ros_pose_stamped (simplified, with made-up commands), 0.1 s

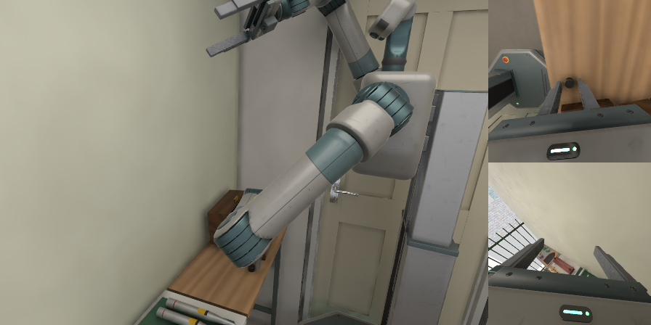R 451 353 776, 49 76 -42, 59 -65 -48, 128. L 412 175 27, 0 0 -100, 99 14 0, 41. Camera 83 956 661, 41 -87 -28, -90 -43 3
right_pose: {position: {x: 0.4506, y: 0.3535, z: 0.7758}, orientation: {x: -0.823, y: -0.185, z: -0.384, w: 0.376}}
right_gripper: {position: 0.1280}
left_pose: {position: {x: 0.4116, y: 0.1751, z: 0.0272}, orientation: {x: -0.657, y: -0.753, z: 0.000, w: 0.001}}
left_gripper: {position: 0.0406}

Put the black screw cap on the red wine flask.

right_pose: {position: {x: 0.4504, y: 0.3537, z: 0.7758}, orientation: {x: -0.823, y: -0.185, z: -0.384, w: 0.376}}
left_pose: {position: {x: 0.4113, y: 0.1749, z: 0.0176}, orientation: {x: -0.657, y: -0.754, z: 0.000, w: 0.000}}
